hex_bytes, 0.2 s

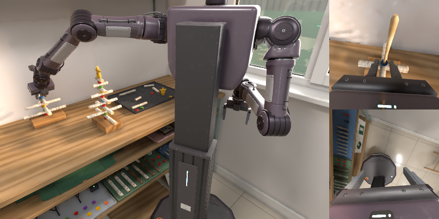R 385 588 988, 0 100 0, 90 0 -43, 110. L -677 449 1027, -49 74 47, 69 0 72, 31. Base. Camera 611, -1 47 88, 100 1 0

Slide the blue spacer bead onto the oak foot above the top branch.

800800800800800800000800800800800800800B15800800800
